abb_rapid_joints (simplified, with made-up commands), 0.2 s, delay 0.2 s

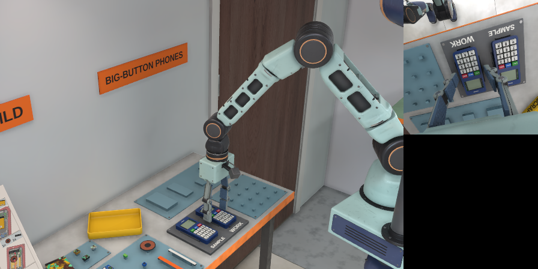R joints -44 37 -11 107 12 37 16, 421 276 35, 0 1 -100, -17 99 1, 68. Torso joints 353. Base. Camera -467 1121 898, 67 -59 -44, -66 -75 0
MoveAbsJ [-43.8,36.6,-11.1,107.0,11.7,37.3,15.6], v10, fine, tool0;
g_MoveTo 67.8;
Set_torso [353.0];
Set_base [0.0,0.0,0.0];

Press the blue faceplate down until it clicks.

MoveAbsJ [-43.6,36.3,-11.3,106.1,11.5,38.5,15.6], v40, fine, tool0;
Set_base [0.1,0.1,0.0];
